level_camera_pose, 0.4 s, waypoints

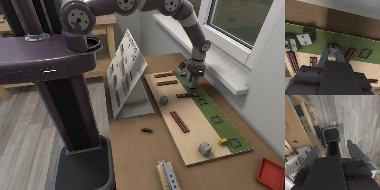R -401 191 263, 0 100 0, -98 0 -22, 94. L 273 535 748, -1 100 0, 24 0 -97, 27. Base. Camera 576, 0 64 77, 100 -1 0
R400548316500600500402500478094 L568634437499600500524500403027 B500500500

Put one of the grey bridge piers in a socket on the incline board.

L568634437499600500523500403040
